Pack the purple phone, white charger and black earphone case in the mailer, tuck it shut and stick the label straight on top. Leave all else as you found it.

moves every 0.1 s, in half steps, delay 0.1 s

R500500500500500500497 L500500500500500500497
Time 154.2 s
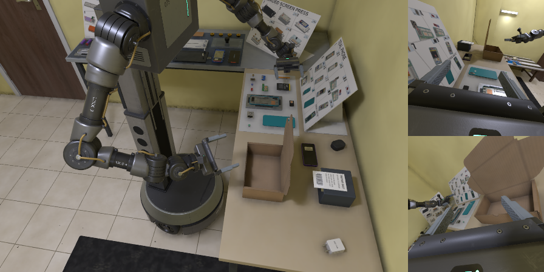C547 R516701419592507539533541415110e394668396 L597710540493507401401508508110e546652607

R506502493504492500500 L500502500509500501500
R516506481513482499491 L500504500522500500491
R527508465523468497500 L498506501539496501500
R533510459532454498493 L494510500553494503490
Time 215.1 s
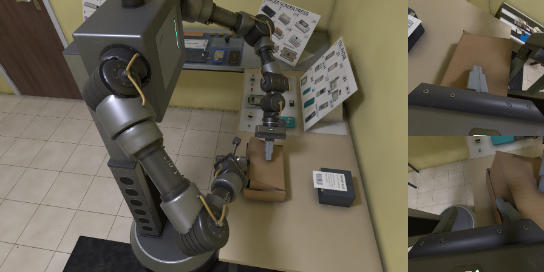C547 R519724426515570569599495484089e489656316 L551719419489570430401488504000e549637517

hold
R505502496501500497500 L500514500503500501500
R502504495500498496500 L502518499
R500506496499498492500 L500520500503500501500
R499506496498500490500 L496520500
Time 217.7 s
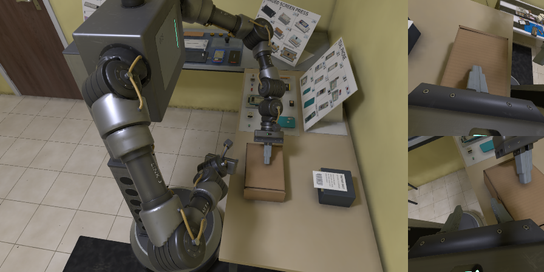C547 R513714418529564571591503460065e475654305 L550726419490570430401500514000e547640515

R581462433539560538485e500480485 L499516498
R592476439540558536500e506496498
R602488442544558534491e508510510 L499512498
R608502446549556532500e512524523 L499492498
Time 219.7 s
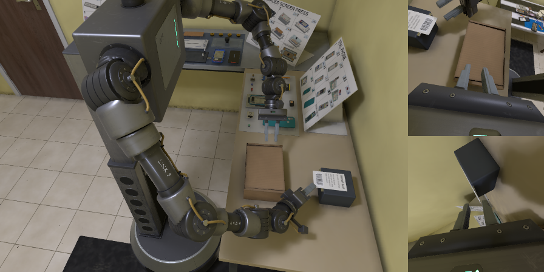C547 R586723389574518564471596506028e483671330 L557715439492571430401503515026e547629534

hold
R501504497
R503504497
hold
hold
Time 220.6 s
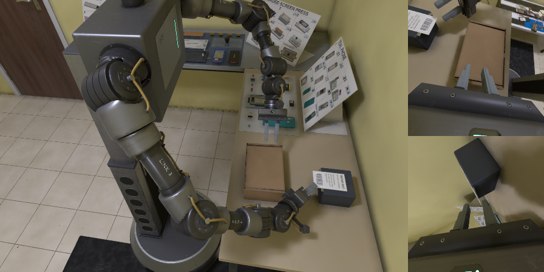C547 R588723391574518564472596506028e484671332 L557715439492571430401503515026e547629534

R539516532498500501500
R525508518
hold
R500504496
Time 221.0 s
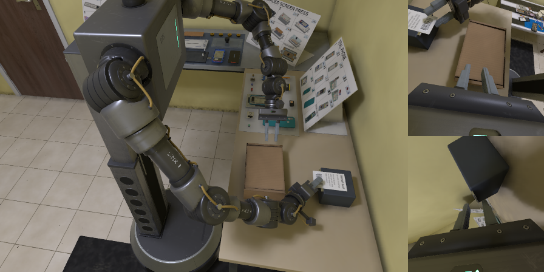C547 R594725397574519564471596505028e492671341 L557715440492571430401503515026e547629534

R499504496500500500472
hold
R502504499
hold
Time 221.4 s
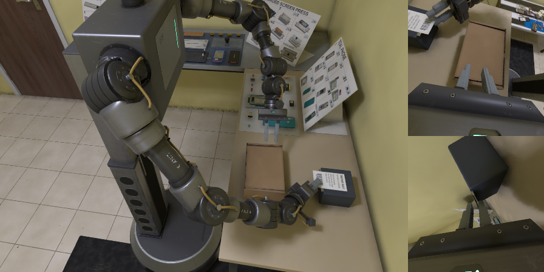C547 R594725396574519564471596505006e492671341 L557715439492571430401503515026e547629534

hold
hold
R501506497501500502500
R503500497502500510500
R505494496503500518500
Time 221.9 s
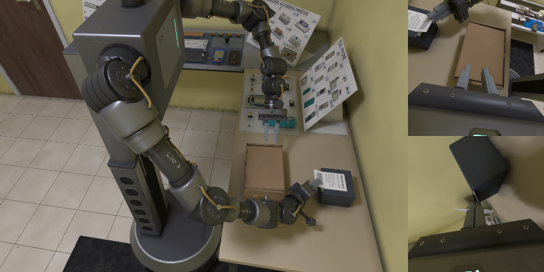C547 R594725396574518564472596505000e492671341 L557715440492571430401503515026e547629534

R509482496505500524500
R513470495505500524500
R516464496504502522500
R514466497504500520500
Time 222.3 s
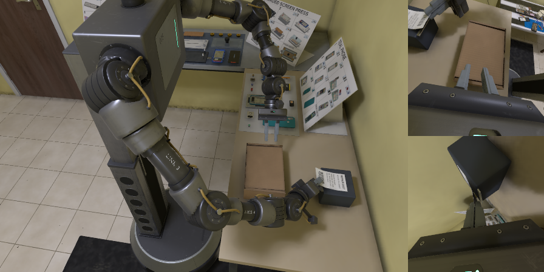C547 R596721396571528565458590508000e493667335 L557715440492571430401503515026e547629534

R511466496503500514500
R511462496503500507500
R507458495
R499454498
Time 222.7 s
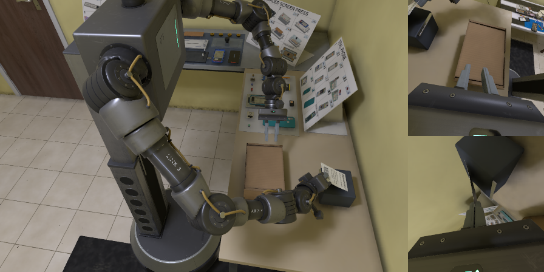C547 R598713396568534565449585510000e495663330 L557715440492571430401503515026e547629534

R471462509500498500500
R441476519
R417492529500498500500
R406502534
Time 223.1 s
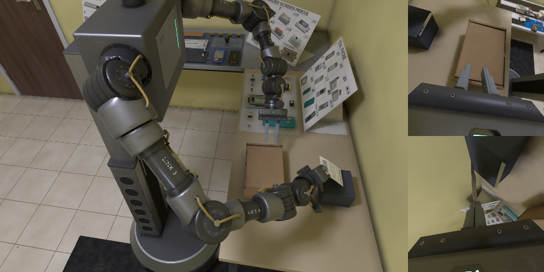C547 R593705398567534565448585509000e490662324 L557715440492571430401503515026e547629534

R402506535502496499500
R404508534
R404510534e455522501
R403510537500498500500
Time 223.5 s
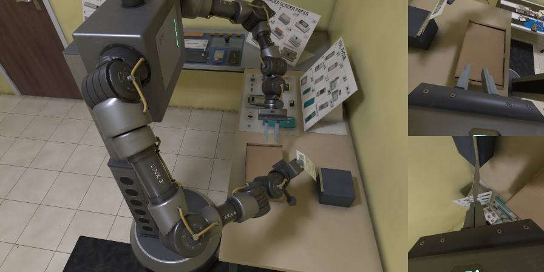C547 R573705405566534566448585509000e477666319 L557715440492571430401503515026e547629534

R402508535
R404508534
R417508529502498499500
R434506522
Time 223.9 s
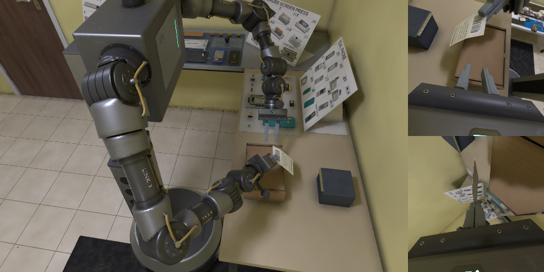C547 R553706413566534567448585508000e465669317 L557715440492571430401503515026e547629534

R464504512
R486506503500498500500
hold
R501504497
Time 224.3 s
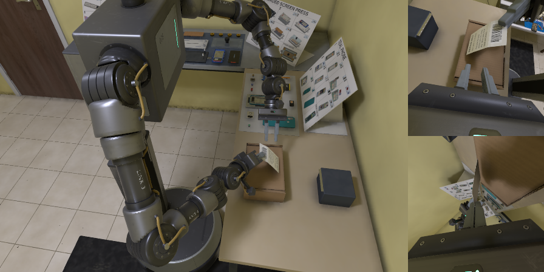C547 R544706416565534568448585508000e459671317 L557715440492571430401503515026e547629534

hold
R499510498
R499522498
R497532499
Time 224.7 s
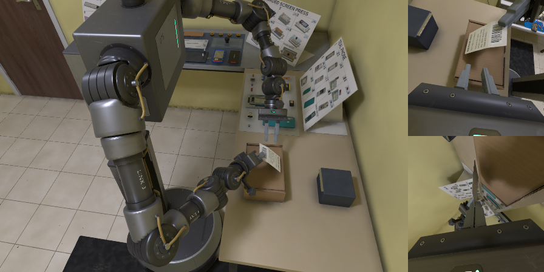C547 R544707416565534568448585508000e459671317 L557715440492571430401503515026e547629534

R493532499
R488532498
R485530500
R485532500 L497504486
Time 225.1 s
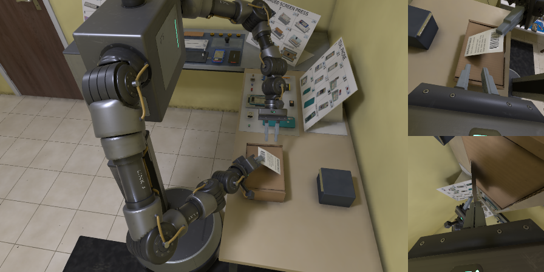C547 R543713416565534568448585508000e457672319 L557715440492571430401503515026e547629534

R485530500 L494510464
R487532499 L493514445
R489534500 L491516435
R491534499 L491516435
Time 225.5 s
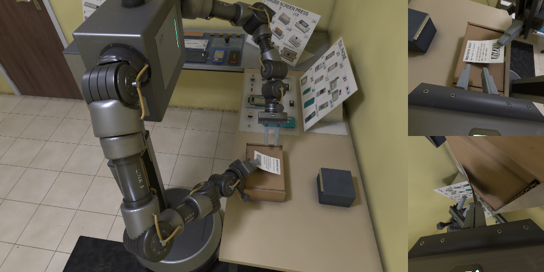C547 R540718417565534568448585507000e455674320 L556716434492571430401503515026e548631529

R493534499 L489518435
R495526498 L491520445
L492524458
R497506499 L495526472
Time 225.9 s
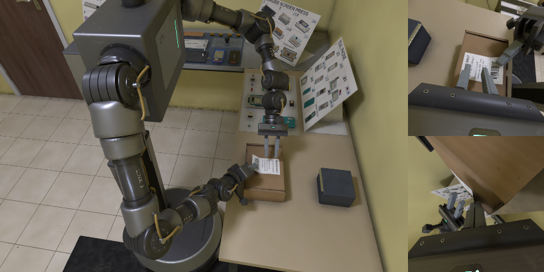C547 R538725417565534568448585508000e454676323 L554719421492571430401503515026e549636518

L497528482
L497530486
L498530490
R499504498500500500514 L499522492
